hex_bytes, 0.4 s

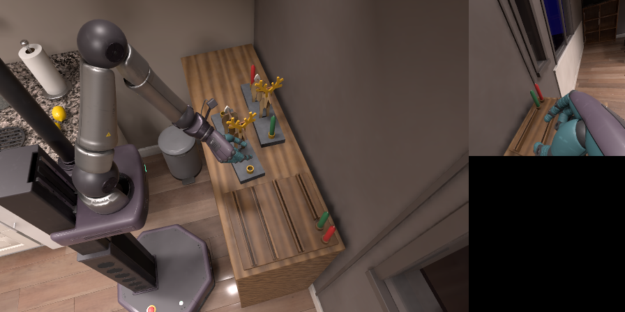R 7 857 575, 74 63 26, 31 2 -95, 22, tips 15 21 124, 15 72 126, 6 44 74, -10 41 66, -21 40 59. Base. Camera 1142, -3 84 54, 100 4 0

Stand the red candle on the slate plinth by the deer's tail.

7AAC0EA5D83F8167A7C68800800800800800800800800800800800800800800800800800800
